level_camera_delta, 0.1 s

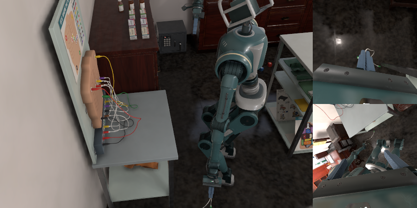R 197 853 1573, -15 80 -58, 10 59 80, 110. L 268 1630 907, -10 83 -55, -99 -1 17, 2. Base. Camera 2028, -3 68 73, 100 4 0

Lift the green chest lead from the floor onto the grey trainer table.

R500500500500500500500 L500500500500500500498 B503503564
